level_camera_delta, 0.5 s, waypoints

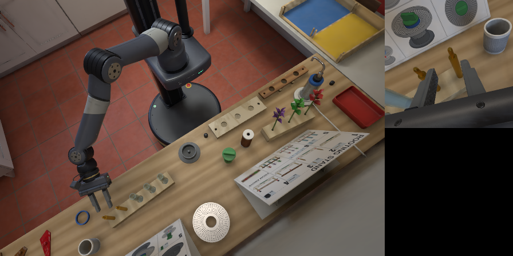R -432 888 71, 26 55 -79, -95 0 -31, 38. Base. Camera 1815, -9 91 40, 100 10 0

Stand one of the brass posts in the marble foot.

R505542455500500500501 B500500500
